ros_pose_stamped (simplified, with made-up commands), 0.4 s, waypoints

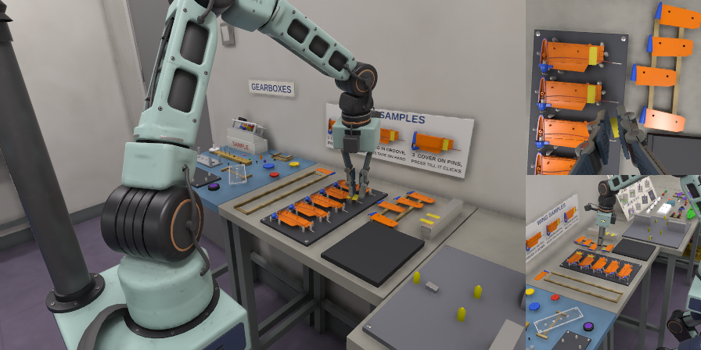R 545 3 57, 16 5 -99, 32 -95 0, 12. Base. Camera -116 -423 423, 59 71 -38, 75 -66 -7
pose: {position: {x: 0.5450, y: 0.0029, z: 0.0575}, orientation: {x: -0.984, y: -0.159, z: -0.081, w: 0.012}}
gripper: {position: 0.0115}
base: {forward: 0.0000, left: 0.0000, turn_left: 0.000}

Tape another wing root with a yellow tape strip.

pose: {position: {x: 0.5289, y: 0.0356, z: 0.0483}, orientation: {x: -0.996, y: -0.029, z: -0.087, w: 0.004}}
gripper: {position: 0.0090}
base: {forward: 0.0000, left: 0.0001, turn_left: 0.000}
